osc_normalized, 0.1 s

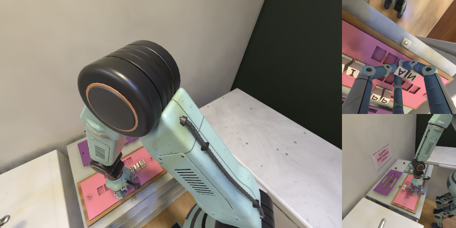R 313 226 867, -2 3 -100, -3 100 3, 19, tips 0 -15 143, 18 8 145, -18 7 145. Base. Camera 37 165 1544, 56 -39 -73, -57 -82 0

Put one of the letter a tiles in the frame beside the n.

[0.000, 0.001, -0.007, 0.000, 0.000, 0.000, 0.94, 0.000, 0.000, 0.000, 0.000, 0.000, 0.000, 0.000, 0.000, 0.000, 0.000, 0.000, 0.000]
